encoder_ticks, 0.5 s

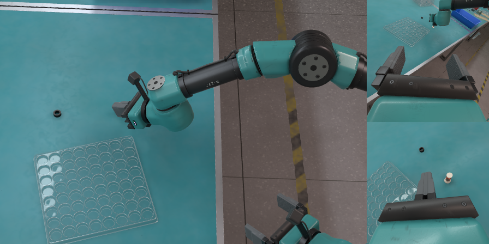R joints -15 75 48 75 -27 97, 925 -5 101, 90 -6 -44, -6 -100 1, 0. L joints 30 17 146 126 60 -2, 439 253 254, 89 -39 -22, -39 -92 6, 94. Camera 384 959 1379, 22 -60 -77, -92 -38 4
1878,2901,2597,2898,1746,3146,0,2389,2243,3715,3483,2725,2024,94

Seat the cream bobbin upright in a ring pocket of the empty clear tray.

1911,2886,2585,3122,1771,2918,50,2389,2243,3714,3483,2725,2024,94
